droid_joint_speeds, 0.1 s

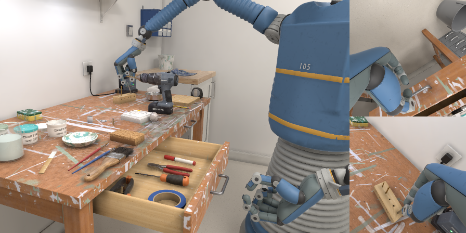R joints 131 39 -15 71 -4 -24 -12, 705 -761 216, -12 12 -98, 89 -43 -16, 0, tips 27 62 197, 30 88 199, 11 72 102, -18 69 90. L joints 22 65 113 107 -15 1 66, 605 244 28, 68 -71 14, -10 10 99, 4, tips 30 -54 176, 32 -97 179, 11 -70 119, -18 -64 106. Torso joints 216. Camera 1142 853 480, -41 -87 -27, -91 41 3

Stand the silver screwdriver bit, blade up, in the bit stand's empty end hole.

[0.11, -0.01, -0.05, 0.23, -0.02, 0.30, -0.01, 1.00, 0.000, 0.000, 0.000, 0.000, 0.000, 0.000, 0.000, 0.000, 0.000, 0.000, 0.000, 0.000, 0.00, 0.00, 0.00, 0.00, 0.00, 0.00, 0.00, 0.97, 0.000, 0.000, 0.000, 0.000, 0.000, 0.000, 0.000, 0.000, 0.000, 0.000, 0.000, 0.000, 0.000]
